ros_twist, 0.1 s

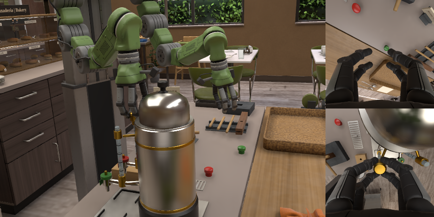R 551 -295 1035, 5 0 -100, 36 -93 2, 3, tips 19 -10 145, 18 9 147, -18 10 145, -18 -7 147. L 590 116 960, 10 14 -98, -82 57 0, 34, tips 19 25 147, 18 -25 146, -18 -25 147, -18 25 147. Base. Camera 1271 -882 1331, -68 67 -29, 71 70 -5

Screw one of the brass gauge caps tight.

right_twist: {linear: {x: 0.000, y: 0.000, z: 0.000}, angular: {x: 0.00, y: 0.00, z: 0.00}}
right_gripper: {position: 0.022}
right_thumb: {thumb_x: 0.001, thumb_y: -0.007, thumb_z: -0.023}
right_index: {index_x: 0.000, index_y: 0.009, index_z: -0.013}
right_middle: {middle_x: 0.000, middle_y: 0.002, middle_z: -0.021}
right_ring: {ring_x: 0.000, ring_y: -0.005, ring_z: -0.015}
left_twist: {linear: {x: 0.004, y: -0.001, z: -0.002}, angular: {x: 0.00, y: 0.00, z: 0.00}}
left_gripper: {position: 0.033}
left_thumb: {thumb_x: 0.000, thumb_y: 0.000, thumb_z: 0.000}
left_index: {index_x: 0.000, index_y: 0.000, index_z: 0.000}
left_middle: {middle_x: 0.000, middle_y: 0.000, middle_z: 0.000}
left_ring: {ring_x: 0.000, ring_y: 0.000, ring_z: 0.000}
cmd_vel: {linear: {x: 0.000, y: 0.000}, angular: {z: 0.00}}
